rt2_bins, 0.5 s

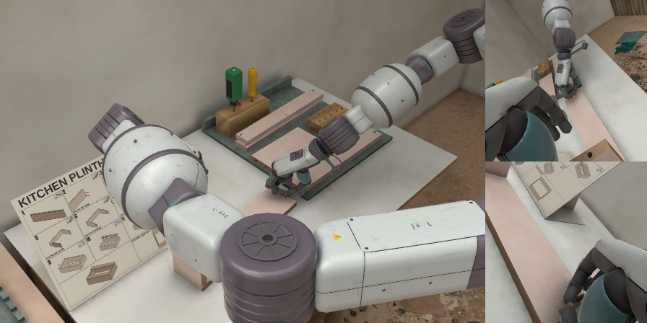R 672 -125 29, 8 0 -100, 90 43 7, 0, tips 24 44 133, 28 70 135, 9 55 79. L 742 252 293, 1 -1 -100, 16 99 -1, 50, tips 21 -23 153, 30 -93 154, 6 -93 154. Base. Camera 190 902 1078, 40 -66 -63, -85 -52 0

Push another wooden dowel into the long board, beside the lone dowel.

0 133 131 143 128 128 128 246 128 124 128 127 133 128 128 128 133 128 128 128 128 128 128 149 128 128 128 128 128 128 128 128 128 128 128 128
